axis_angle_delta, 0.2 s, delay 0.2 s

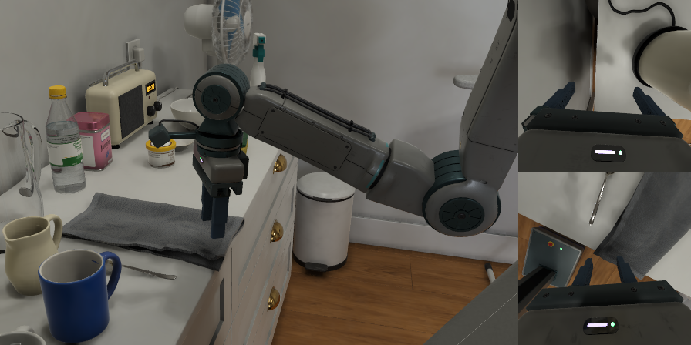R 487 -302 876, 7 0 -100, 54 -84 4, 44. L 685 464 958, 0 0 -100, 0 -100 0, 110. Camera 274 368 1266, 19 -90 -40, -98 -22 3

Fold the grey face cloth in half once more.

right position: 1.5 -1.8 -3.2; rotation: -0.85 -0.17 0.49 9.3
left position: 0.0 0.0 0.0; rotation: 0.36 -0.93 0.00 0.1
